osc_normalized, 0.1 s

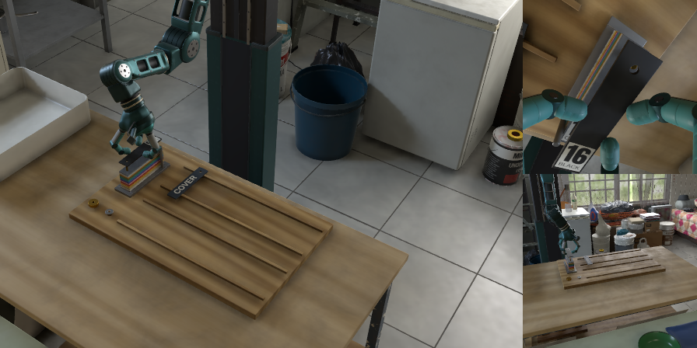R 485 1 115, -2 -12 -99, -6 -99 12, 39, tips 0 -32 136, 22 13 135, -22 13 135. Base. Camera 1698 1014 1326, -69 -35 -64, -48 88 3

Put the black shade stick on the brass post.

[0.001, 0.001, -0.008, 0.000, 0.000, 0.000, 0.68, 0.000, 0.000, 0.000, 0.000, 0.000, 0.000, 0.000, 0.000, 0.000, 0.000, 0.000, 0.000]
